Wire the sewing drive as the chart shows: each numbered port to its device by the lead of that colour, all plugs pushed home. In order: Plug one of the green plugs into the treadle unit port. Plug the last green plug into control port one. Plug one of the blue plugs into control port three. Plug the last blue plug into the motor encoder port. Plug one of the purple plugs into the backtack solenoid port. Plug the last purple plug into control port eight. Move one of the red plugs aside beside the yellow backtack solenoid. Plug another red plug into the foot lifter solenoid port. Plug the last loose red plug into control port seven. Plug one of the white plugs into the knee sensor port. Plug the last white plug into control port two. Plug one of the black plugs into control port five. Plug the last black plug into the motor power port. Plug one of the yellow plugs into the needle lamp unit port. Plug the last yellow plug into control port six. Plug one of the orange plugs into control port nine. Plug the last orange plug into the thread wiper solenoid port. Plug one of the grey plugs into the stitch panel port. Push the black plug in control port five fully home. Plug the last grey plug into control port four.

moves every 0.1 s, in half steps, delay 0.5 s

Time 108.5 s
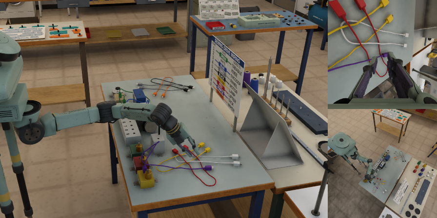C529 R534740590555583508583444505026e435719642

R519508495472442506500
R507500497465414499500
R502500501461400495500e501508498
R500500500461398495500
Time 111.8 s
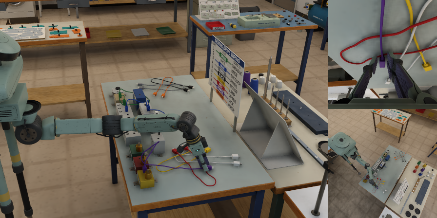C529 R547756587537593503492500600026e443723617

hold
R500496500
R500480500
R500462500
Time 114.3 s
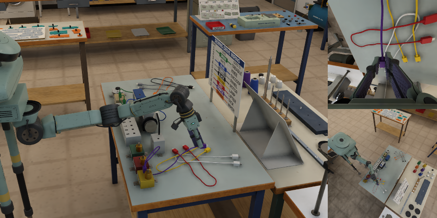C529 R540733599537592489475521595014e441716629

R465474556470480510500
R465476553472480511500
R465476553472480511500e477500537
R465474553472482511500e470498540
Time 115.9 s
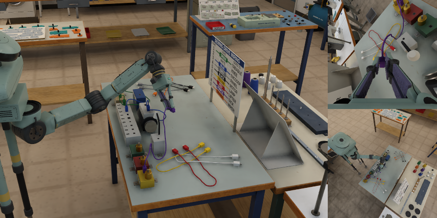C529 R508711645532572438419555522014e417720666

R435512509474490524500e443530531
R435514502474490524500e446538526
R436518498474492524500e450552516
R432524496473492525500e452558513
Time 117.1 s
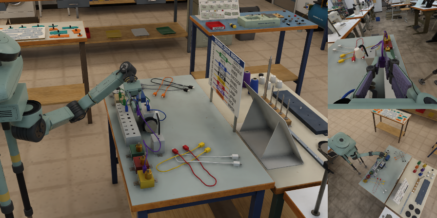C529 R468721654522542412403507478014e384743683

hold
hold
hold
hold
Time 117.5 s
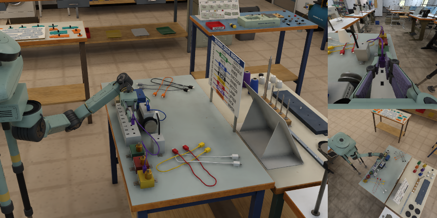C529 R463733653520537409403497477014e378755680

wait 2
R499512502
R499522502498502499500
R499522502e492508497
R500516500
R499508502
R500508500
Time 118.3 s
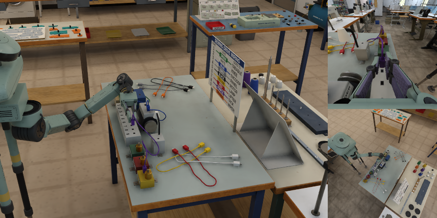C529 R463734653520537410403498477014e378755680

R500510500
R500514500
R500520500502500501500
R501524498505500503500e490496505
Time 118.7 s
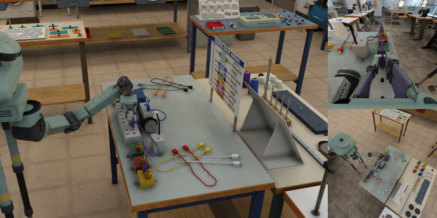C529 R463738654520536409402498478014e377757679

R501526498507500504500e485490509
R500524500507500504500e488490509
R500524500e492496505
hold
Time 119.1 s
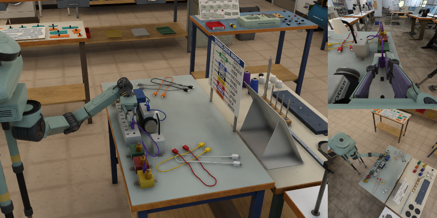C529 R463739654520536409402498478014e376758679

hold
hold
R501512498502502504500
R500502500501502503500
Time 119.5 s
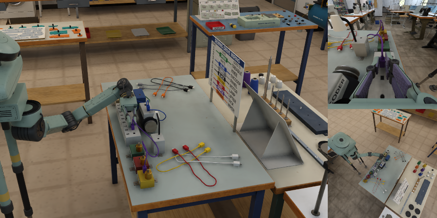C529 R463741654521537409403499477014e374757680

R500498500499500502500
R500498500500500500500
hold
hold
R500498500500500500512
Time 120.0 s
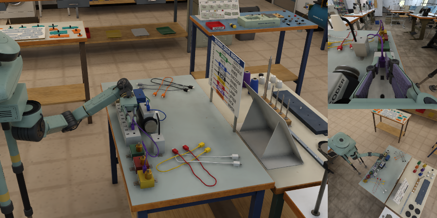C529 R463741654520537409403498477014e374757680

R500500500
hold
hold
R500502500
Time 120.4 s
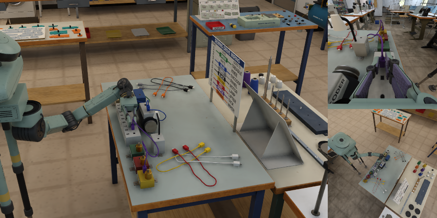C529 R463741654520537409403498477014e374757680

hold
hold
hold
R495476523
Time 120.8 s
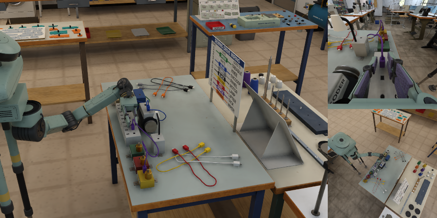C529 R463741654520537409403498477026e374756680

R490448543
R490428539
R495422520
R500418507e512446515
R502420501e513446513
R500418500e515450509
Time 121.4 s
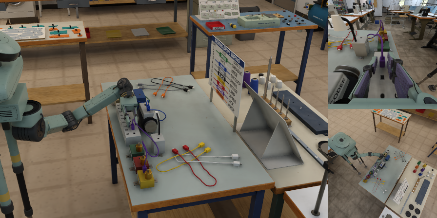C529 R463739655520537409403498478026e374755681

R500424500e516452508
R500454500e507470504
R500482500e502490501
R500500500e500502500
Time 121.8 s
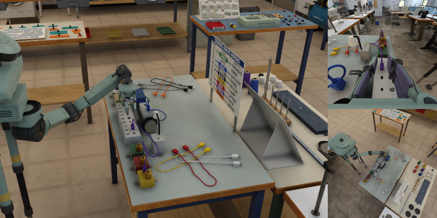C529 R461722661520537409403498478026e377744685

Re500502500
hold
hold
Re490488505
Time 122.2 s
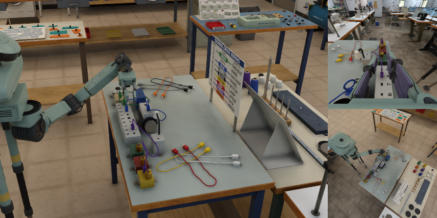C529 R461707661520537409403498478026e380734686

Re471468513
Re462452516
Re463446515
Re462440512
Re466436509
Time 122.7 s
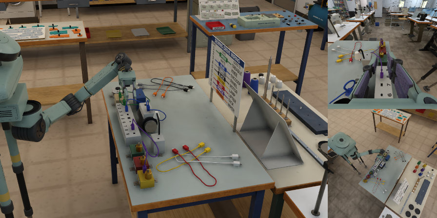C529 R461707661520537409403498478026e380734686

hold
Re477430500
Re473412498
Re467400496
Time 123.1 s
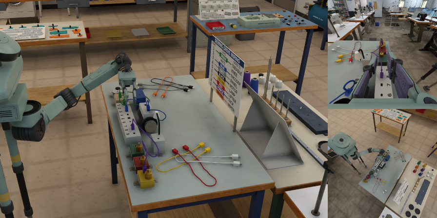C529 R461707661520537409403498478026e373725689

R498496503500498500500
hold
hold
hold
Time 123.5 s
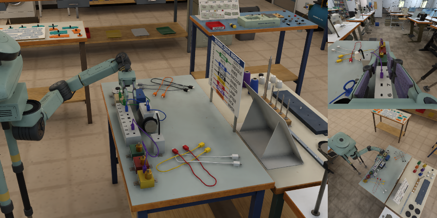C529 R461707661520537409403498478026e369717690

hold
B501501500
B503505500
B507510500
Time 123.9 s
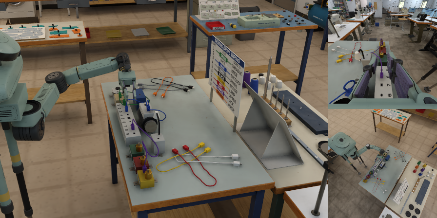C529 R462707661520536409403498478026e365705690

B510515500
B513519500
B516523500
B519527500
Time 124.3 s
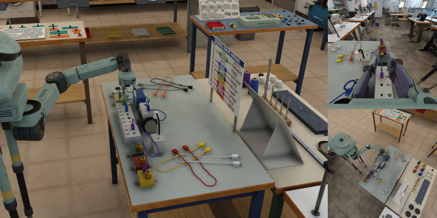C529 R462707661520537409403498477026e365705690

B522531500
B523533499
B525536499
B526538500
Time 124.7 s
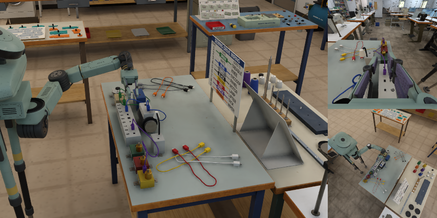C529 R465707668520537409403498477026e368705696

B529541500
B529541500
B530543500
B530543500
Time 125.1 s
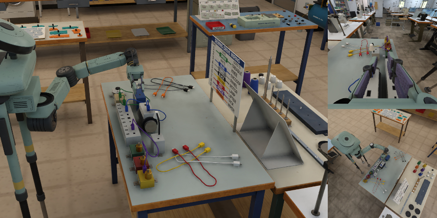C529 R472707682520537409403498478026e376705711

B530544499
B530544499
B530543500
B529541500
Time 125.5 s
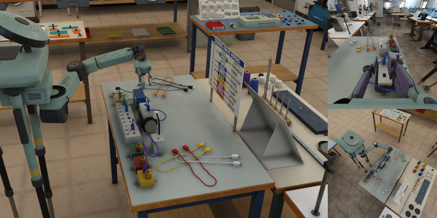C529 R481707701520537409403498478026e385705730

B527538500
B525537500
B524535500
B522531499
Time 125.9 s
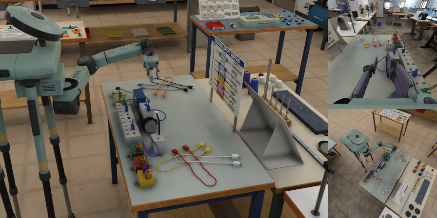C529 R491707721520537409403498478026e395705750

B519527499
B517524500
B514520500
B511516500
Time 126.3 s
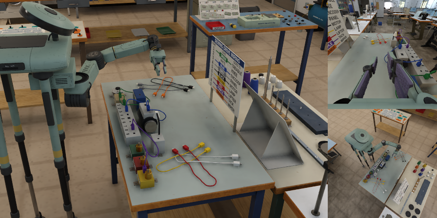C529 R501707740520537409403498478026e405705769

B508512500
B505507500
hold
hold
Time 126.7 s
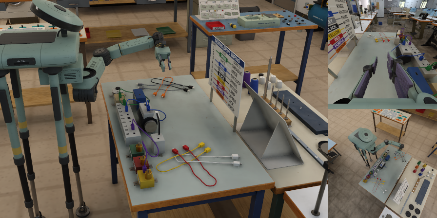C529 R508707753520536409402498478026e412705782

hold
hold
R501502494501500498505
R503510457512506491500e501522503
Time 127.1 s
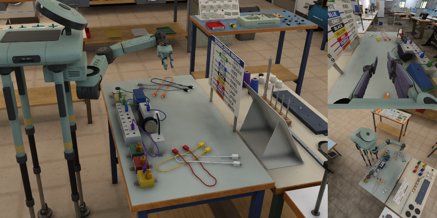C529 R511707759520536409402498478026e414705788

R503518419522510483500e501548506
R505520402527512479500e510558504
R504518399528514477500e519552500
R505520402530514478500e523526498
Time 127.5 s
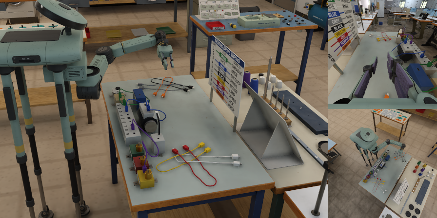C529 R511707759520537409402498478026e414705788

R505520402529516480500e521498497
R505518402528518482500e526480495
R506520400528518482500e532476494
R506522403528518482500e540468489
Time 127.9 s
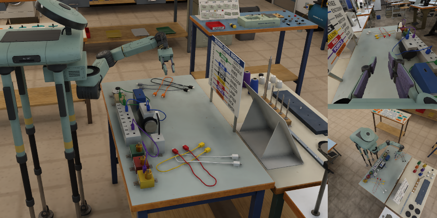C529 R511710744519547413402511485031e415713789

R505522402527520484500e547462485
R504520403526522485500e555460480
R504518403526522485500e560458476
R505520402526522485500e565452467
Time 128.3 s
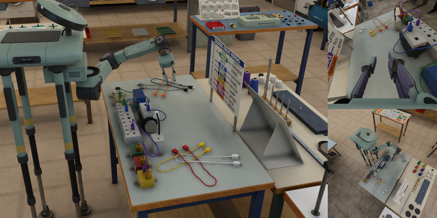C529 R512714723517562423404528501031e421714788

R505520402527524486500e569448461
R504520403526524488500e574450452
R505518402525524490500e578450443
R505520402525524490500e577450433
